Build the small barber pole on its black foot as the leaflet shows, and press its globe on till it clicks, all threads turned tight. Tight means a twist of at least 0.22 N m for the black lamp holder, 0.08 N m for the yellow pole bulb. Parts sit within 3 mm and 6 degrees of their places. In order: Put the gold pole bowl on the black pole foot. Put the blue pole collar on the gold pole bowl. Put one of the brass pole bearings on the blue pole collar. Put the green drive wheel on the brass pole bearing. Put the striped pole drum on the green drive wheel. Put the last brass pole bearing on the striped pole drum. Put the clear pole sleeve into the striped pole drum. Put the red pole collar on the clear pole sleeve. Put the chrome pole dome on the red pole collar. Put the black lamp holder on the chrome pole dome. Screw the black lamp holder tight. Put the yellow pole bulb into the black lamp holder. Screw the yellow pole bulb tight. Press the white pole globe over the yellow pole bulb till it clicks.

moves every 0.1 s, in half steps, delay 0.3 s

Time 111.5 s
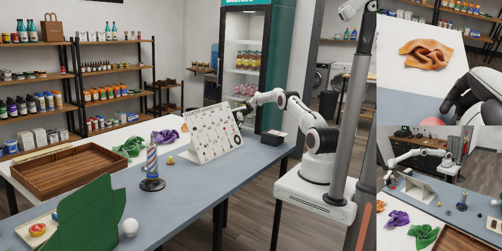C518 R582669743469592477442501582037t522526665i522607666m509562606r486557594l470555584e639589633

R499506498t501509494i501495497
Rt499503503i500496503m500500498r499501498l500500499
Rt499506504i501490502m500499495r500500496l500500496
Rt500511501i501486499r500500496l501500496
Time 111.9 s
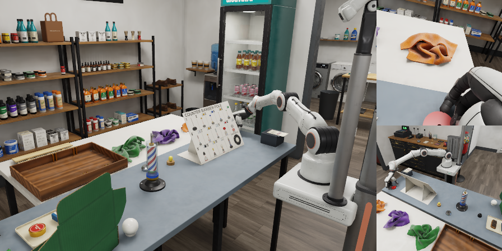C518 R581675742469592477442501582031t523530658i523605660m509562606r486557594l470555584e639591634

R501502496m500500495r500500496l501501496
Rt501513495i502487495m500500495r500500496l501501496
R501504496m500500495r500500496
R501500496m500500496r500501496l500501497
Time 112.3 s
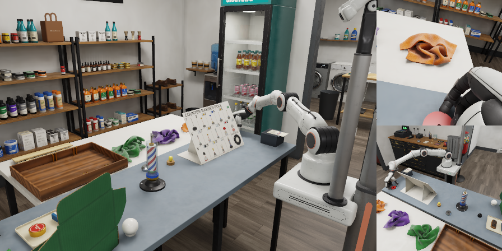C518 R581674743469592478443501582031t522530663i522603664m509561601r486557590l470556581e639591634

R502478495m500500496r500501496l500501497
R504454494500502500500i502488496m500500496r499501496l500501497
R507422491500504500500
R510402488500506500500m500501497r499501497l500501498
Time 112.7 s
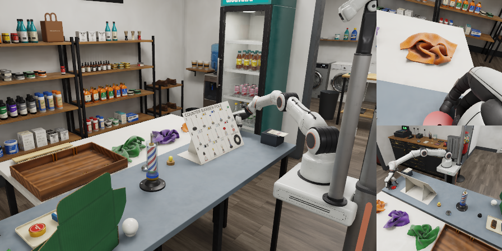C518 R581674742469592477442501582031t522530661i522603663m509561595r486557585l470557576e639590633

R510392486502508499500
R508388482500508500500m500502498r500502498l500501499
R507392478499508498500
R508392476499508498500
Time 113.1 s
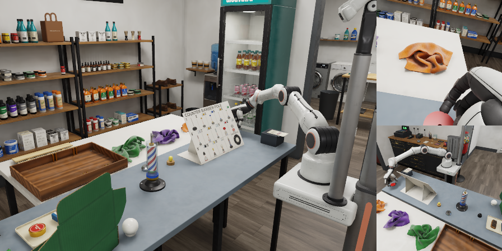C518 R582657741468592479446500584031t522530661i522603662m509562590r486558581l469558573e640575628

R505392473497510499500m500501500r500502499
R504390469498510501500
R499394462500512500500
R495396455499514498500
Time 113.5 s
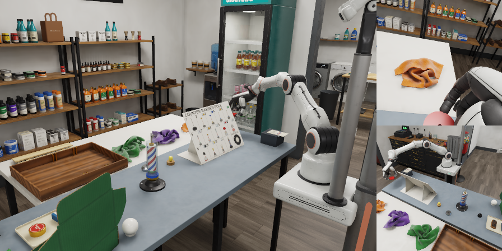C518 R584631736466592482453500588032t522530661i522603662m509564589r486560579l469559572e641560619

R489402445499516498500
R483410436499516498500
R473424425499518498500
R465436415497518499500
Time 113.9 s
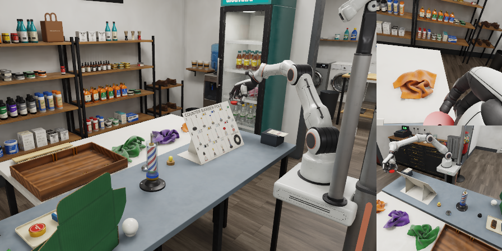C518 R583610728464592486463500593032t522530661i522603662m509564589r486561579l469559572e641545606

R458452407497516499500
R455464404499514498500
R452476400499510498500
R450486403497506499500
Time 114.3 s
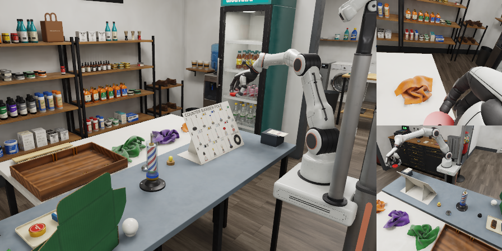C518 R578597713463592490475500597032t522530661i522603662m509564589r486561579l469559572e641533586

R449496404497504499500
R447502404500504500500
R447508404
R447510404497502499500
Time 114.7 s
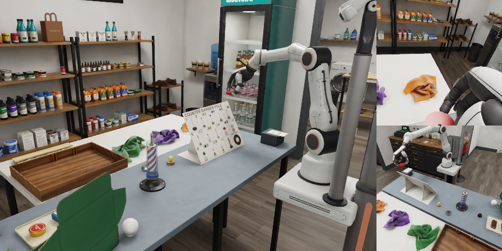C518 R567593693462592493483500599032t522530661i522603662m509564589r486561579l469559572e642526568

R448510408497502499500
R446510409498502501500
R447510406
R447510404497502499500t502512498
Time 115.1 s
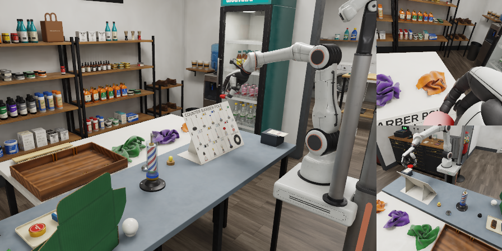C518 R554595670462593495486500599032t522530661i522603662m509564589r486561579l469559572e646524556

R447508406
R447508406498502501500
R450508407498502501500
R449508406498504501500
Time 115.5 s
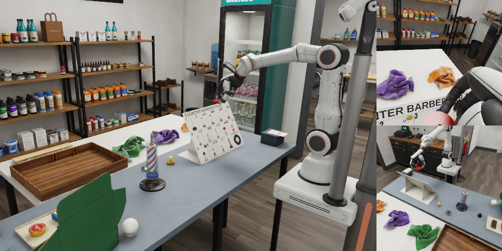C518 R543597649463593496488500599033t522530661i522603662m509564589r486561579l469559572e650523550

R449506406498504501500
R456506412497504499500
R464506430496504499500
R476504451
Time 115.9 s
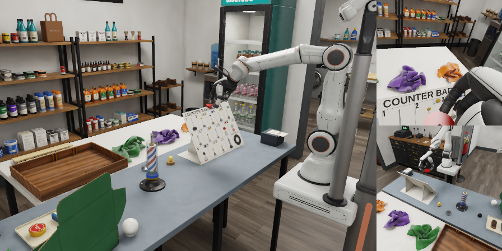C518 R533599632462592498491499600033t522529661i522603662m509564589r486561579l469559572e652523548

R489502476498500501500
hold
hold
hold
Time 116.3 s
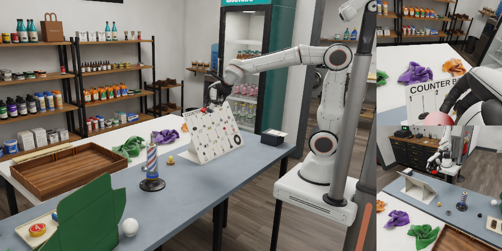C518 R526600618462593498494500600033t522529661i522603662m509564589r486561579l469559572e651523548

R502498499498500501500
hold
B500503500
B500511500
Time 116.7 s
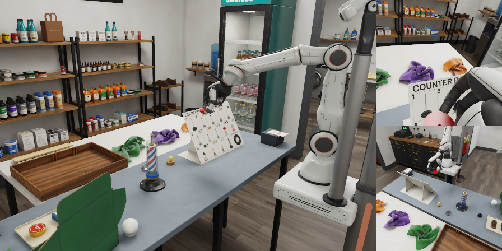C518 R526600618462592498494500600033t522529661i522603662m509564589r486561579l469559572e651523548

R500498500 B500523500
B500535500
B501545500
B501553500
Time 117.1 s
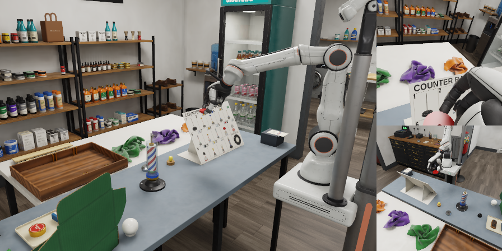C518 R524600616462592497494501600033t522529661i522603662m509564589r486561579l469559572e648523545

B501559499
B501564499
B501566500
B501566500
